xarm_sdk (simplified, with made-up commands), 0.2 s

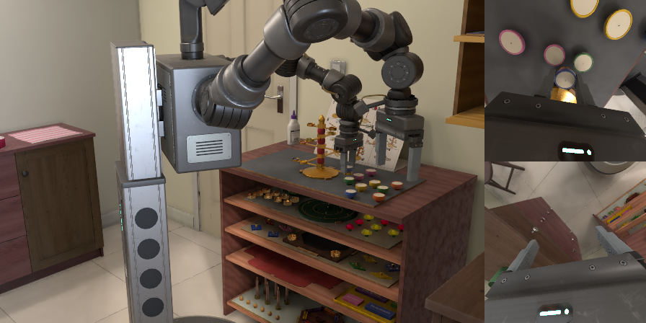R 381 -495 271, 0 0 -100, 0 100 0, 110. L 618 136 55, 0 0 -100, -89 -46 0, 36. Base. Camera -263 -1435 619, 29 91 -29, 95 -30 -2
right.set_servo_cartesian([381.5, -494.9, 270.8, 180.0, 0.0, -180.0])
right.set_gripper_position(850)
left.set_servo_cartesian([618.4, 135.7, 55.3, -179.9, -0.2, -62.8])
left.set_gripper_position(282)
base.move(0.0, 0.0, 0.0)

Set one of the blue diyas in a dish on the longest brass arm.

right.set_servo_cartesian([381.6, -494.7, 270.8, 180.0, 0.0, -180.0])
left.set_servo_cartesian([618.4, 135.7, 55.1, -180.0, -0.2, -62.8])
left.set_gripper_position(367)
base.move(0.1, 0.0, 0.0)
